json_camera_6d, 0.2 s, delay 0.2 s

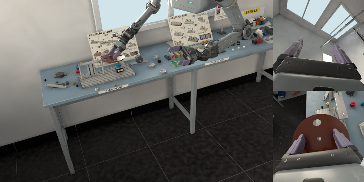R -184 -272 2011, -61 78 11, -39 -42 81, 89. L 208 -191 1412, -84 10 -53, 40 77 -50, 94. Base. Camera 1871, -9 -83 -55
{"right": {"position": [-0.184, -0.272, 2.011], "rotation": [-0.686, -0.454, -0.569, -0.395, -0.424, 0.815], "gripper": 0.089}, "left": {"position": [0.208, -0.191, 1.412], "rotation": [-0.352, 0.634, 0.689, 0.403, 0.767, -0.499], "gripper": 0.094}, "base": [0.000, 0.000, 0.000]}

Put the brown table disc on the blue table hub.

{"right": {"position": [-0.155, -0.269, 2.093], "rotation": [-0.719, -0.409, -0.562, -0.348, -0.488, 0.800], "gripper": 0.080}, "left": {"position": [0.208, -0.191, 1.412], "rotation": [-0.353, 0.634, 0.688, 0.404, 0.767, -0.499], "gripper": 0.094}, "base": [0.000, 0.000, 0.000]}
